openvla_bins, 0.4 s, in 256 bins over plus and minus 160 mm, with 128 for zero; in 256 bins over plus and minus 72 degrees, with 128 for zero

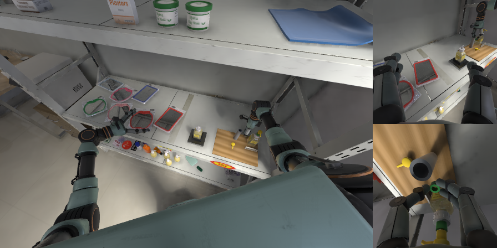R 407 66 860, 0 68 73, 57 -60 56, 14, tips 0 -18 145, 12 10 147, -12 16 147. L -256 -19 695, 74 -36 57, 61 71 -35, 126, tips 0 75 145, 12 -74 147, -12 -74 147. Base. Camera 833, 0 -59 -81

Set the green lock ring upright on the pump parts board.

82 89 87 129 142 146 0 128 133 126 128 123 126 128 124 126 128 128 128 128 128 128 255 128 128 128 128 128 128 128 128 128 128 128 128
